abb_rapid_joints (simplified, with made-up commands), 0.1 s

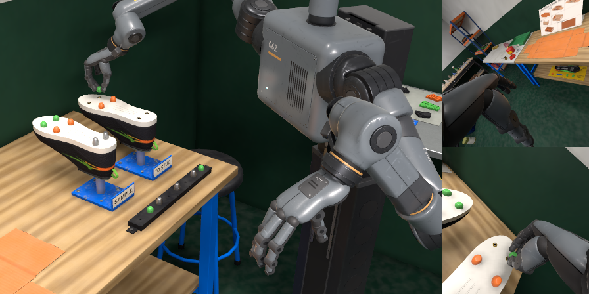R joints 90 125 -117 103 -111 37 -125, 414 -590 219, 1 0 -100, 71 -70 1, 9, tips 17 32 124, 24 57 124, 6 58 124, -14 43 56. L joints -6 51 42 131 65 -102 10, 413 472 383, 0 0 -100, -100 0 0, 96, tips 17 13 122, 29 -106 123, 6 -107 125, -18 -107 121. Torso joints 746. Base. Camera 879 1078 978, -42 -77 -49, -89 45 5
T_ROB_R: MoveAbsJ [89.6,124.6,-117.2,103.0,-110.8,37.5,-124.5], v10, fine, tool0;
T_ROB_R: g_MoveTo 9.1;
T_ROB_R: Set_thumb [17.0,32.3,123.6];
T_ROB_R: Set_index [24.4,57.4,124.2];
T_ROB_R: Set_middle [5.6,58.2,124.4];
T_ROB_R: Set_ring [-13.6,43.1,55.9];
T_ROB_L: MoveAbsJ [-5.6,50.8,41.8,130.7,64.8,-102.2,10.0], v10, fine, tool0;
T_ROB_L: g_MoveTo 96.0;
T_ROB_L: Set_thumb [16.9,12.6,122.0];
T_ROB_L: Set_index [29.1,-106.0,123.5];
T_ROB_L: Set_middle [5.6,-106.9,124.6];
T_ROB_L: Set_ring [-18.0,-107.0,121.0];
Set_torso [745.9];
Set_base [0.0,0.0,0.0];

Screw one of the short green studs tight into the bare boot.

T_ROB_R: MoveAbsJ [88.7,123.1,-118.3,102.5,-112.2,35.8,-122.2], v80, fine, tool0;
T_ROB_R: g_MoveTo 0.0;
T_ROB_R: Set_thumb [17.1,40.3,121.4];
T_ROB_R: Set_index [24.6,54.7,122.4];
T_ROB_R: Set_middle [5.6,53.3,122.4];
T_ROB_R: Set_ring [-13.5,43.1,55.9];
T_ROB_L: MoveAbsJ [-5.6,50.8,41.9,130.8,64.8,-102.2,10.0], v10, fine, tool0;
